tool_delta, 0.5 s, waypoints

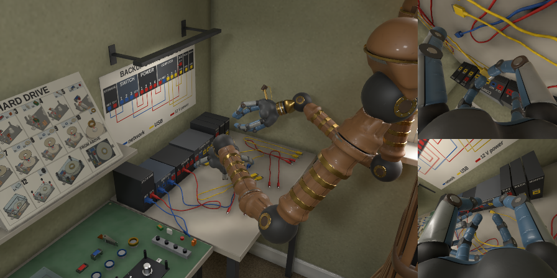R 129 804 1599, -90 40 19, 42 91 7, 42, tips 0 -31 179, 31 0 179, 0 31 179, -31 0 179. L 63 938 1458, 4 72 69, 4 69 -72, 10, tips 0 15 162, 116 0 177, 0 -15 161, -120 0 176. Base. Camera 1011, 0 49 87, 100 0 0

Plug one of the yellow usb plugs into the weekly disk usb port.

R429520504513476540501t500500500i500500500m500500500r500500500 L487498457556507508490t500486489i501500499m500520484r502500501 B500500500
